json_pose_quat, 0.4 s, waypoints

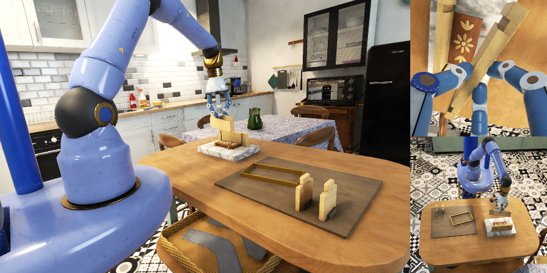R 573 127 175, 8 -2 -100, -96 28 -9, 17, tips 0 -16 149, 15 9 148, -13 9 147. Base. Camera -56 -489 299, 64 73 -23, 74 -67 -8
{"arm": {"position": [0.573, 0.127, 0.175], "rotation": [0.026, -0.598, 0.800, -0.034], "gripper": 0.017, "thumb": [0.000, -0.016, 0.149], "index": [0.015, 0.009, 0.148], "middle": [-0.013, 0.009, 0.147]}, "base": [0.000, 0.000, 0.000]}

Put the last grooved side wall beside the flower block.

{"arm": {"position": [0.571, 0.137, 0.129], "rotation": [0.034, -0.696, 0.716, -0.032], "gripper": 0.002, "thumb": [0.000, -0.002, 0.144], "index": [0.010, -0.002, 0.144], "middle": [-0.010, -0.001, 0.143]}}
